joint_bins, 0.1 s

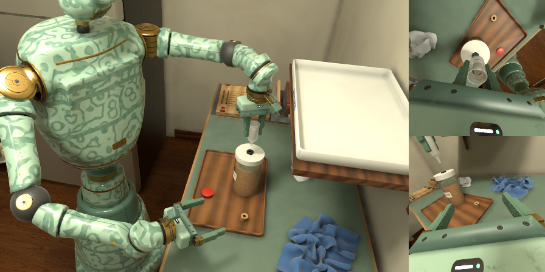R joints 50 28 -61 69 -45 40 -107, 580 -31 986, 36 93 -12, 93 -36 -2, 110. L joints 89 36 -70 83 131 -132 -122, 535 227 1123, 2 -1 -100, -58 -81 0, 33. Torso joints 395. Base. Camera 959 -556 1761, -49 63 -60, 77 64 4

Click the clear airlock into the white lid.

128 128 128 128 128 128 128 254 126 129 129 129 126 129 127 54 128 128 128 128
